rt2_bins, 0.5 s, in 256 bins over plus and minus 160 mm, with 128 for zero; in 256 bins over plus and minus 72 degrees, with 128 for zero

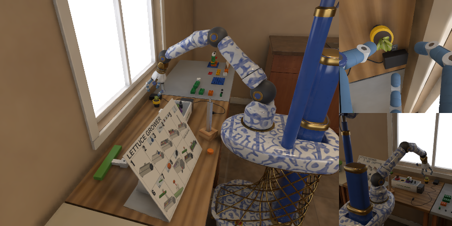R 677 -205 119, 35 -13 -93, 80 -47 37, 66, tips 0 -41 147, 35 20 146, -35 21 147. Base. Camera 166 1048 757, 27 -81 -52, -95 -30 -4

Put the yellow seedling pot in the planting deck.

0 125 128 92 133 147 128 137 128 128 128 128 128 128 128 128 128 128 128 128
